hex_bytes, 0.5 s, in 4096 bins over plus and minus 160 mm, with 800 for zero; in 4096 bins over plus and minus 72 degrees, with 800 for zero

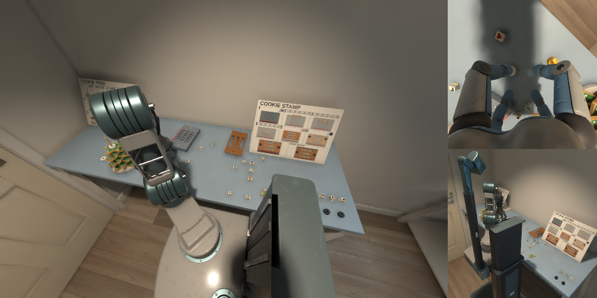R -309 632 468, 0 100 0, -92 0 38, 59, tips 0 -39 157, 39 0 157, 0 39 157, -39 0 158. Base. Head -78 50. Camera 703, 0 77 64, 100 0 0

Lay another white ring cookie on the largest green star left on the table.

7B97B59288008078709FE800800800800800800800800800800800800800800800800800
